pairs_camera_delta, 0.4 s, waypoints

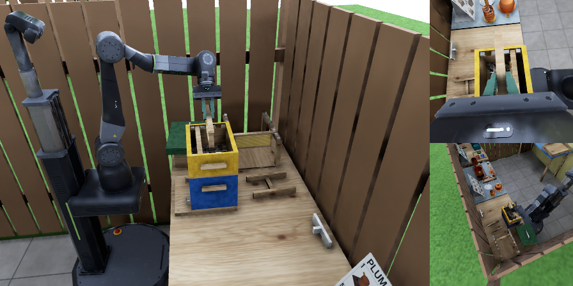R -24 -106 1232, 8 99 -8, -99 7 -7, 19. Base. Camera 948, -3 -85 -52

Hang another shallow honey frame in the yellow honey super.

position x=+2 y=+53 z=+32 grip=-19 | base forward=+0 left=+0 turn_left=+0.0
